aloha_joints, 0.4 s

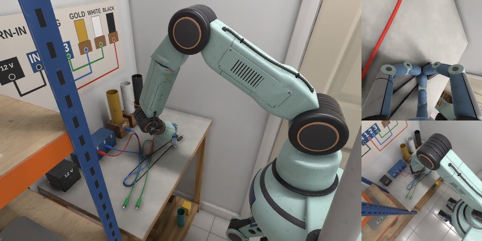R joints -2 46 105 122 -47 31, 438 -136 8, -9 -62 -78, -92 -25 31, 7, tips 0 -10 133, 11 6 133, -9 7 132. Torso joints 276. Base. Camera 92 529 627, 35 -74 -57, -91 -42 0
[-0.039, 0.805, 1.824, 2.130, -0.825, 0.545, 0.05, 0.000, -0.010, 0.133, 0.011, 0.006, 0.133, -0.009, 0.007, 0.132, 0.276, 0.000, 0.000, 0.000]

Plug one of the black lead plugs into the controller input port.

[-0.038, 0.781, 1.837, 2.136, -0.832, 0.532, 0.00, 0.000, -0.004, 0.129, 0.002, 0.001, 0.128, -0.002, 0.001, 0.128, 0.275, 0.000, 0.000, 0.000]
